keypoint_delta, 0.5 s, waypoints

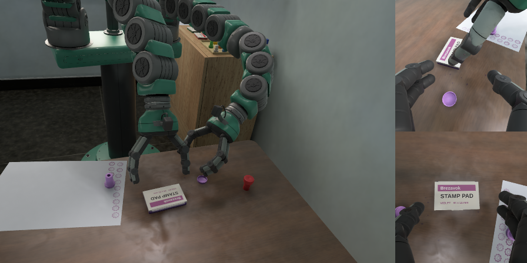R -35 449 463, 14 85 -51, -91 -10 -40, 109, tips 0 -64 146, 12 62 147, -12 62 147. L 44 449 522, -61 56 -56, -64 6 77, 78, tips 0 48 145, 12 -47 147, -12 -47 147. Camera 519, 7 57 82, 99 -12 0

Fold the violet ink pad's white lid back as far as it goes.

R508550489508496495495502500t500500501i500500500m500500500 L502506498496498501501494494t500500500i500500500m500500500
